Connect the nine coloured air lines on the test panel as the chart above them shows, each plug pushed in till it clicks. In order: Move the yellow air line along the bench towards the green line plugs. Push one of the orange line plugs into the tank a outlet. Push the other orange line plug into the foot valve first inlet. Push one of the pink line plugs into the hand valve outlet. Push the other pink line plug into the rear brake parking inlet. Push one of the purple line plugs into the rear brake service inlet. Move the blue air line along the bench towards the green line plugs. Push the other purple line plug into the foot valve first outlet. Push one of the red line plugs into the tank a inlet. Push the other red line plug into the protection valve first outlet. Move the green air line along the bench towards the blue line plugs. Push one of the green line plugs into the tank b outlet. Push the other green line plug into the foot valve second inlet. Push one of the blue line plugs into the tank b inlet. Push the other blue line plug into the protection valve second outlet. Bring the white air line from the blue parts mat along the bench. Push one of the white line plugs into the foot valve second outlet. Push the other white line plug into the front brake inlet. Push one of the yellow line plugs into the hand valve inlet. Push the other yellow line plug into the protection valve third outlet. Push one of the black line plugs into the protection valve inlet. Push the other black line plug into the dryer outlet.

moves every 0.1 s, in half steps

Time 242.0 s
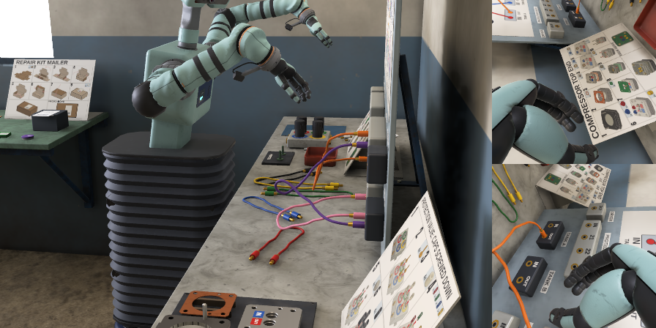C516 R533580665553579468552500586027t513520605i518559606m504559606e437579663 L577571890561579509485500599027t513481604i518441605m503441605e479549923

B500519500
L498496497 B500514500
B500510500
B500505500
hold
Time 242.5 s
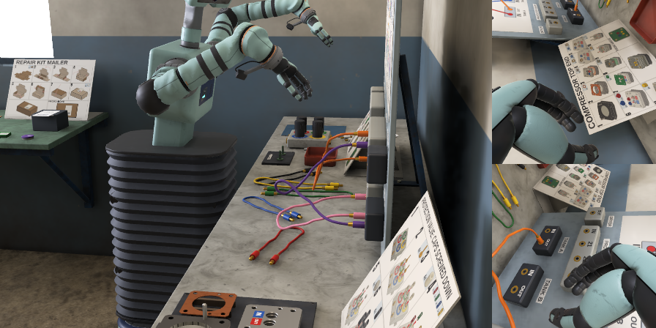C516 R534580672553579468552500586027t513520605i518559606m504559606e438579670 L579571897561579509485500599027t513481604i518441605m503441605e481549930

hold
R493508488
R486520480
R475538466500502500500
R463554450500506500500
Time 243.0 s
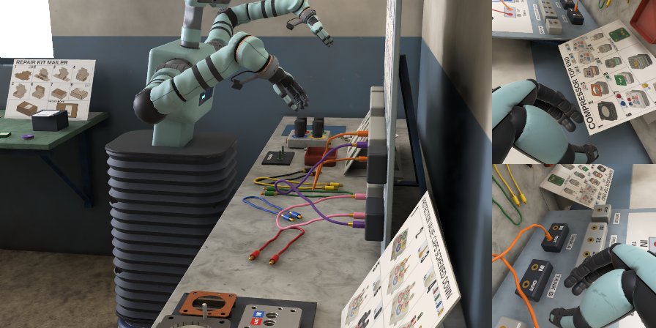C516 R531587665552579468553500585027t513520605i518559606m504559606e437585670 L579571897561579509485500599027t513481604i518441605m503441605e481549930

R457564439502518499500
R456566438502532499500
R455568440501540497500
R457570444501546497500
R458570446501548497500
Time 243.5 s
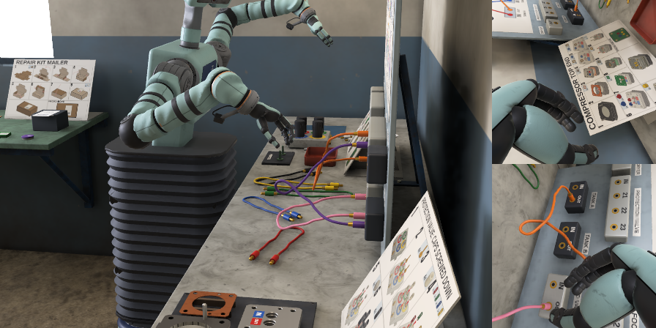C516 R519607648541579454578497563027t513520605i518559606m504559606e425603675 L579571897561579509485500599027t513481604i518441605m503441605e481549930

R457570444501548497500
R457570444501548497500
R460572445501548497500
R460574445500548496500e490558534
R460574445498548497500e498560536
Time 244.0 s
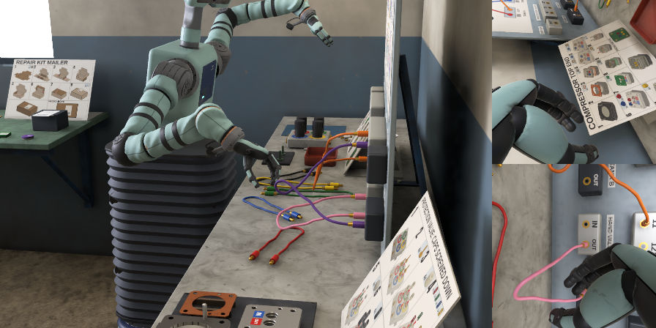C516 R507628632520579441597493523027t513520605i518559606m504559606e418617684 L579571897561579509485500599027t513481604i518441605m503441605e481549930

R463574445498548497500e507556535
R466576446498548497500e516556535
R468578447498548497500e528558535
R473578446497548495500e539556535
R483572452497544495500
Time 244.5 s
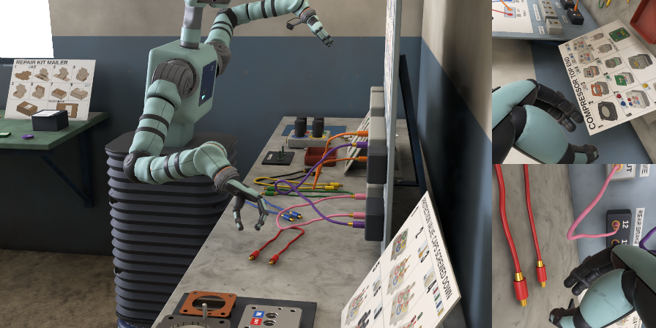C516 R498650616495578438597489479027t513520605i518559606m504559606e423632693 L579571897561579509485500599027t513481604i518441605m503441605e481549930

R492564463496538498500
R503546477497526499500
R514526489497514499500
R537508492
R557500490500502500500
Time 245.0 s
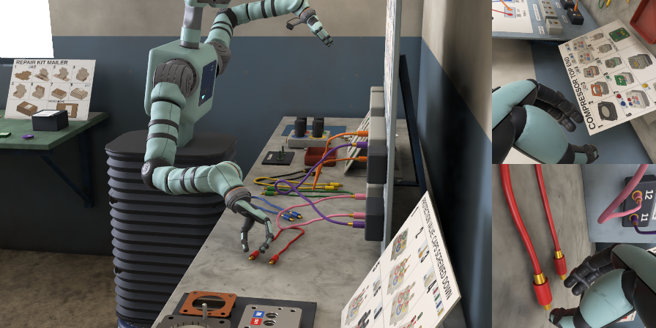C516 R503659611485577438592488463027t513520605i518559606m504559606e435638696 L578571897561579509485500599027t513481604i518441605m503441605e481549930

R557496490
R548496490
R535496493
R526496496
hold
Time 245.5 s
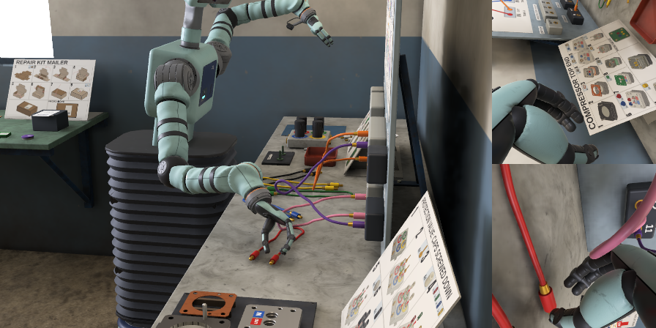C516 R514659609485577439592488463027t513520605i518559606m504559606e447636694 L579571897561579509485500599027t513481604i518441605m503441605e481549930

R503496501
R500496500
hold
R498498501
R497508502
R494516501498500501500
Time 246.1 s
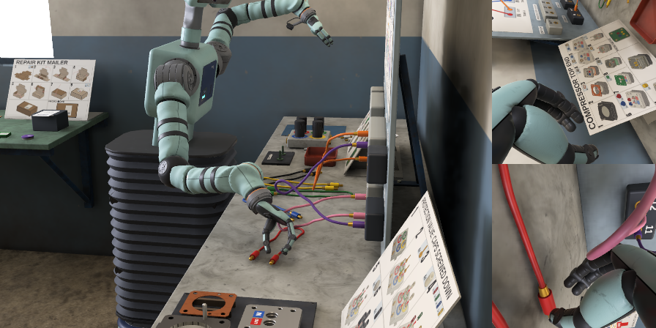C516 R514660609485577438592488463027t513520605i518559606m504559606e447637694 L579571897561579509485500599027t513481604i518441605m503441605e481549930

R494516501
R497514502
R498510501
R500506500
hold
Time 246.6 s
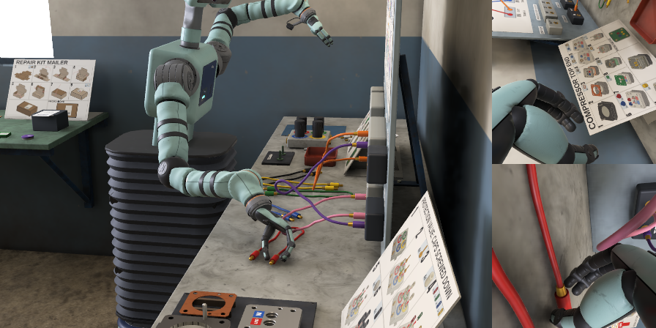C516 R514664609485577438592488463027t512520604i518559606m504559606e447637695 L579571897561579509485500599027t513481604i518441605m503441605e481549930

hold
hold
Rt501505500i500494500m500494500
hold
Ri500493500m500494500
Rt501504500i500493499m500494499
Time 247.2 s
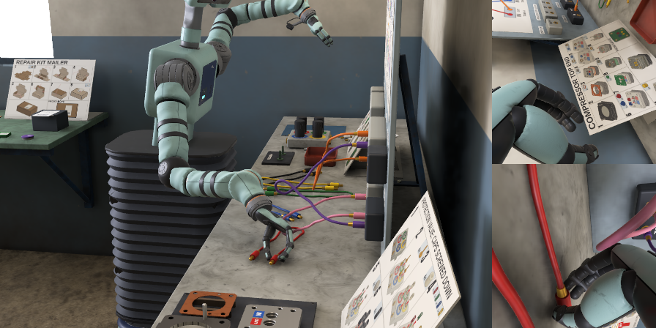C516 R514664609485577438592488463017t512524604i517554606m504553606e447637695 L579571897561579509485500599027t513481604i518441605m503441605e481549930

Rt501504500i500492499m500494499
Rt501504500i500493499m500495500
Rt501500500i500499500m500496500
hold
Rt501508498i500493498m500498499
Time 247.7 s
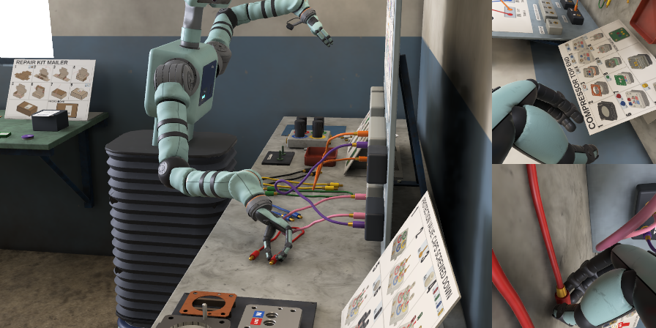C516 R514664609485577438592488463011t512525605i517551606m504548605e447637695 L579571897561579509485500599027t513481604i518441605m503441605e481549930

Rt502516495i500488496m500496498
Rt502521493i499485494m500495497
hold
hold
R497498499
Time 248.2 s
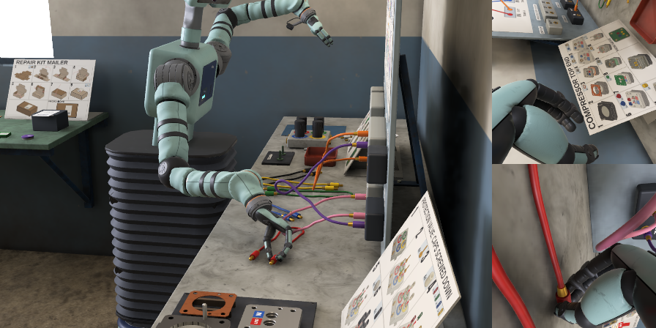C516 R514664609485577438592488463008t512527604i516549605m503548605e447637695 L579571897561579509485500599027t513481604i518441605m503441605e481549930

Rm500494498
Rt502517494i501487495m500495498
Rt502514495i501489496m500496498
hold
Rt502516495i500488496m501495498
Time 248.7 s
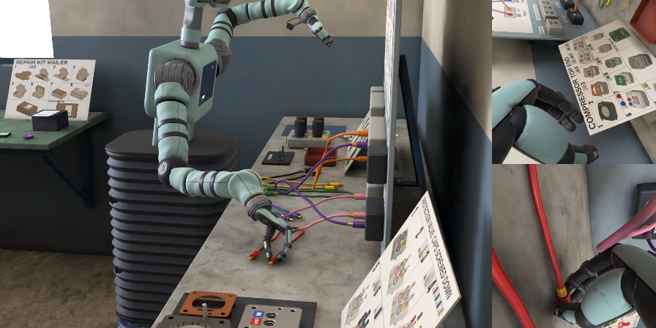C516 R514664609485577438592488463008t512527604i517549606m503548605e447637695 L579571897561579509485500599027t513481604i518441605m503441605e481549930

R498494501t503519494i499486495
R498488501t503520493m501494498
R493480500t502517494i499487495
R481470504t502515495i500488496m500495498
R469472507
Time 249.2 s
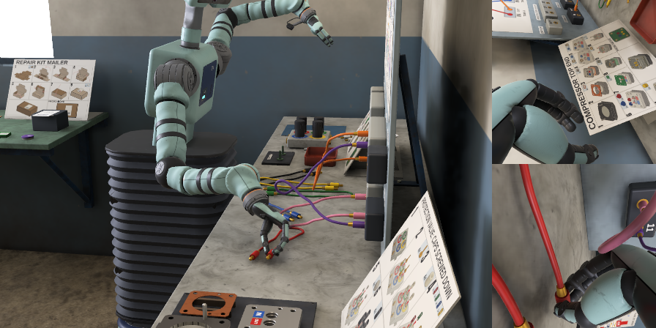C516 R511660609485577438592488463008t512528605i517549606m504548605e445637694 L579571897561579509485500599027t513481604i518441605m503441605e481549930

R460486507t502516495
R450496509t502515496
R437498512t502515495
R444490512500498500500i500487495
R470478508500492500500t502518493i500486494m500494497e469494502
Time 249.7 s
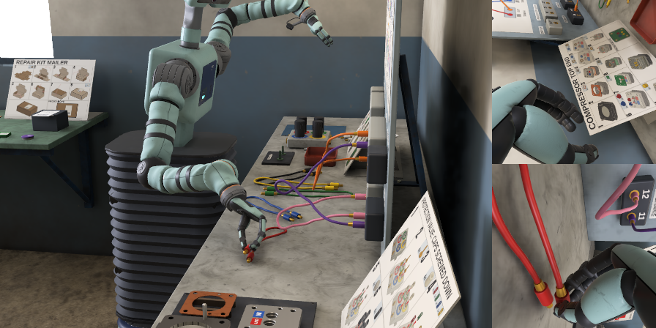C516 R498658612486577437593488464008t512527605i518549606m504547605e432638697 L578571897561579509485500599027t513481604i518441605m503441605e481549930

R491456512500480500500t502520493i499485494
R504430526501468502500t502515495i498489496m500495498
R514420543502460503500t503517494i498488496
R526424559502456503500t503519493i499487495m500494497
R534432568501456502500t503521492i499485494
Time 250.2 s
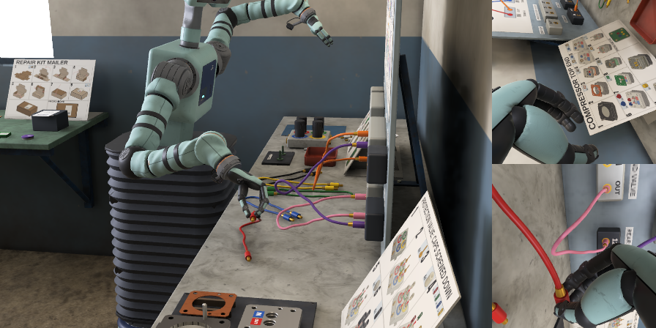C516 R502640623505577436599490497008t512528605i519549606m503547605e421628691 L578571897561579509485500599027t513481604i518441605m503441605e481548930

R538440575501456502500e482466478
R542446579501456502500m501494497e492470479
R544454581500456504500e498468478
R545460583500456504500e506470478
R543464584501456502500
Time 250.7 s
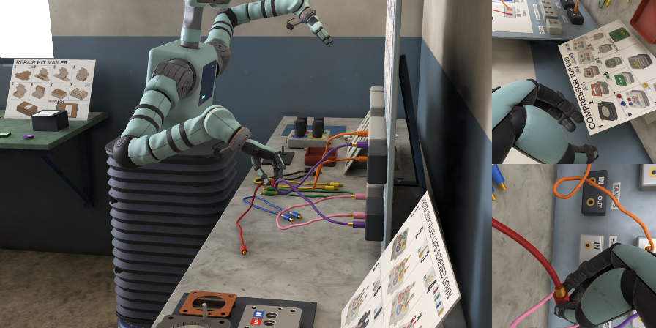C516 R515627646528577442593494537007t512528605i519549606m503547605e418620685 L579571897561579509485500599027t513481604i518441605m503441605e481549930

R544468586501456502500
R547472586501456502500
R548478588501454502500
R548480588499454503500e540486481
R548484588499456503500
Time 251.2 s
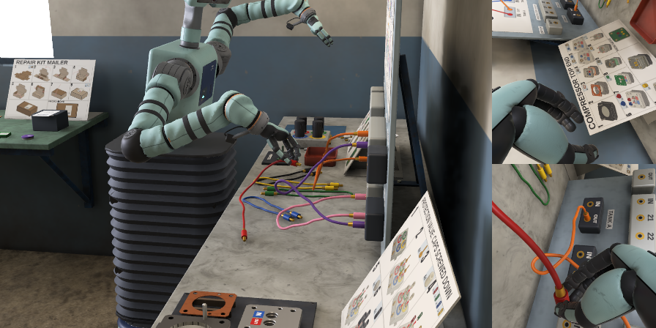C516 R527622668545577456573497569007t512528604i519549606m503547605e425614679 L579571897561579509485500599027t513481604i518441605m503441605e481549930

R548488588500456500500
R550492589500456500500
R550494589498456501500
R551498586498456501500t505520492i498484493e576500495
R553502585498456501500e583508502
